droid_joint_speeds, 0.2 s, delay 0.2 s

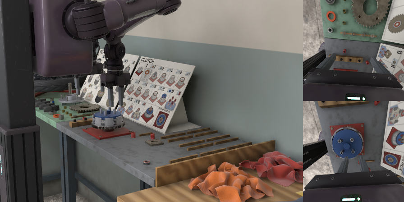R joints 104 -3 -111 110 -65 6 112, 307 69 126, 0 0 -100, 100 1 0, 32. L joints 117 86 -128 131 -80 -6 44, 322 336 134, 0 0 -100, 100 1 0, 110. Torso joints 761. Base. Camera -521 -1466 508, 53 82 -21, 84 -54 0

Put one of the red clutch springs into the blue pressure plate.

[-0.01, 0.49, -0.37, 0.07, 0.22, -0.14, -0.49, 0.71, 0.01, 0.01, 0.01, 0.00, -0.01, 0.01, 0.00, 0.00, -0.004, 0.000, 0.000, 0.00]
